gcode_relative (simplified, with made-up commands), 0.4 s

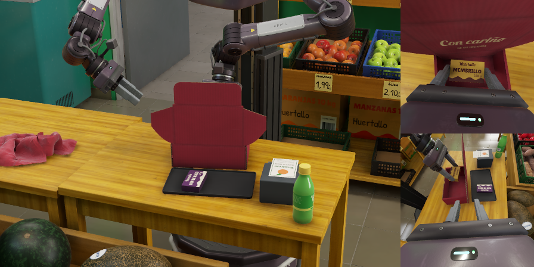R 558 104 217, -45 62 -65, 82 58 -1, 34. L 380 246 120, 47 22 -86, 43 -90 0, 80. Camera 1700 1429 909, -66 -62 -42, -68 73 -2

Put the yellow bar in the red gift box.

T1 G91 G1 X0.1 Y-0.2 Z0.0
T2 G91 G1 X26.8 Y-1.0 Z-2.5 A-0.1 B-0.1 C8.7 S75.3
